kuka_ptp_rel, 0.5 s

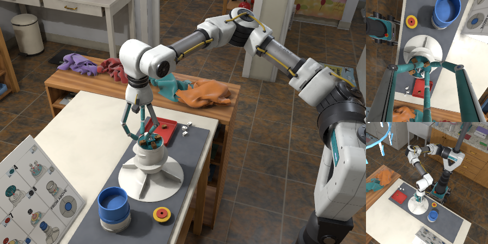R joints 115 27 -103 92 110 -88 80, 621 -87 223, 0 0 -100, 95 -31 0, 23, tips 0 -18 200, 15 9 199, -16 9 199. Torso joints 349. Base. Camera 322 717 979, 15 -76 -63, -97 -23 4

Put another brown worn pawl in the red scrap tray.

PTP_REL {A1 -0.96, A2 0.21, A3 -1.42, A4 0.97, A5 -0.96, A6 2.03, A7 0.31}
GRIP(22.8)
SET_torso({t1 1.1})
